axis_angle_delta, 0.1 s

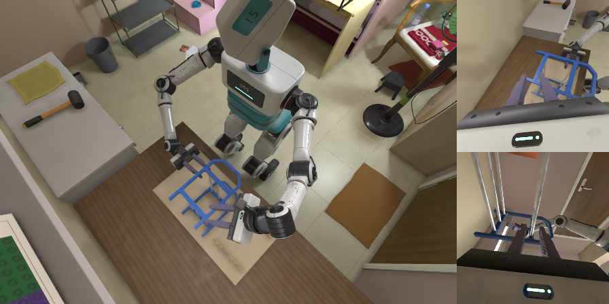R 503 88 231, 6 93 37, -100 7 -1, 34. L 625 264 399, 31 -63 -71, -90 -44 0, 34. Base. Camera 697 390 1162, -32 -28 -91, -67 75 1

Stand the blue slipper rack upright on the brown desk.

right position: 0.0 -0.2 -1.8; rotation: -1.00 0.09 0.00 9.3
left position: 0.1 2.1 2.0; rotation: 0.76 -0.50 0.42 0.3
base: 0.0 0.0 0.0
